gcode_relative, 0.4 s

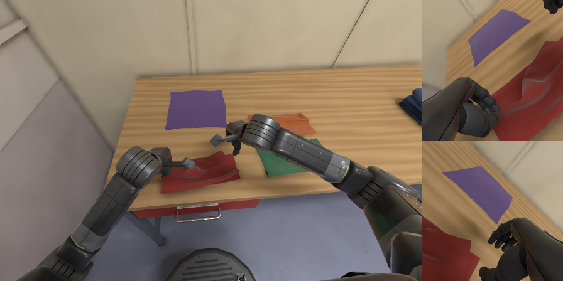R 465 -125 888, 6 0 -100, 99 12 6, 42, tips 15 18 125, 21 75 126, 4 75 126, -13 76 122, -28 78 109. L 398 104 860, -2 1 -100, -100 4 2, 0, tips 15 -44 122, 20 -57 126, 4 -55 124, -13 -50 122, -27 -52 109. Base. Head -6 49. Camera 85 -8 1389, 63 -7 -77, -10 -99 0

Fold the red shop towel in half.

T1 G91 G1 X3.2 Y21.9 Z-30.9 A-0.8 B5.5 C6.8 S40.0
T1 M100 (index) 0.0 -1.0 0.0
T1 M100 (middle) 0.0 -1.6 -0.1
T1 M100 (ring) 0.0 -1.0 0.0
T1 M100 (little) -0.1 -1.6 0.0
T2 G91 G1 X24.6 Y-0.6 Z-10.0 A-0.5 B-1.8 C-2.2 S0.0
